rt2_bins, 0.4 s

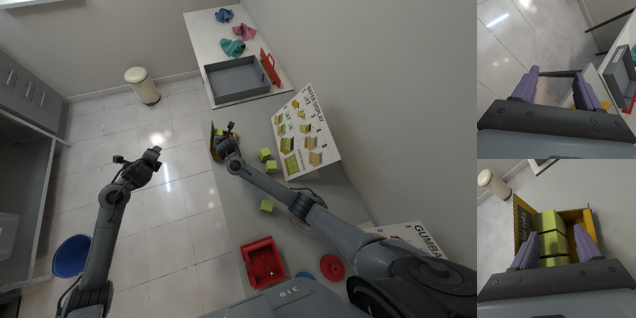R 655 -71 908, 72 -7 -69, -29 -93 -21, 58. L 611 246 981, 71 0 -70, 50 -71 50, 58. Base. Camera 216 -18 1616, 38 -12 -92, -30 -95 0

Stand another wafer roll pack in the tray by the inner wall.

0 67 78 131 114 132 130 71 128 128 128 128 128 128 98 128 128 128
